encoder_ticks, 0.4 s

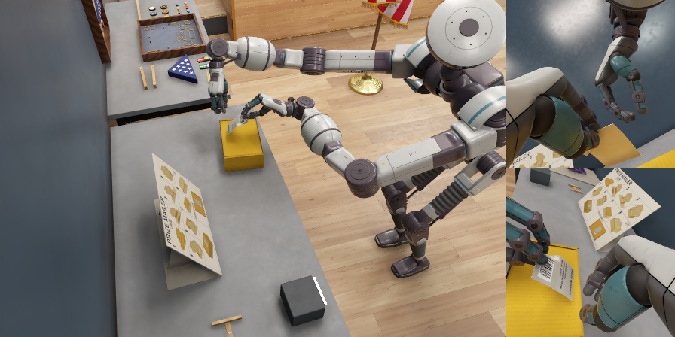R joints 105 36 -38 44 86 -93 -53, 918 -403 189, -12 8 -99, 52 85 1, 15, tips 21 40 154, 30 76 154, 6 76 154. L joints 98 -1 -86 86 -30 -80 89, 834 -319 192, 86 -8 -49, -49 5 -87, 0, tips 21 -49 153, 30 -64 154, 5 -65 154. Torso joints 379. Base. Camera 1151 1023 1303, -17 -67 -72, -96 27 -2
3245,2456,1610,2553,3023,984,1445,15,21,40,154,30,76,154,6,76,154,3165,2032,1070,3024,1702,1136,3056,0,21,-49,153,30,-64,154,5,-65,154,379,0,0,2048

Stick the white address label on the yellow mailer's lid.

3241,2459,1612,2564,3024,985,1451,15,21,40,154,30,76,154,6,76,154,3146,2031,1054,3011,1701,1138,3079,0,21,-55,151,29,-59,152,7,-61,153,377,0,0,2048
